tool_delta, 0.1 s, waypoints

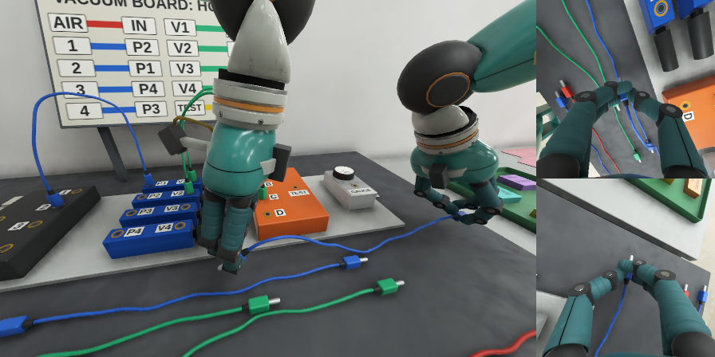R 317 199 257, 56 83 8, 54 -29 -79, 0, tips 0 -6 142, 12 -2 142, -12 14 147. L -42 180 161, -16 99 -5, 24 9 97, 0, tips 0 8 144, 12 1 143, -12 -14 147. Base. Head 0 29. Camera 246, 0 48 88, 100 0 0

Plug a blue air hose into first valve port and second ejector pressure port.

R428486424514462509500t500510495i500496499m500483492 L592488492492483501500t500490495i500503498m500518492 B500500500 E499500
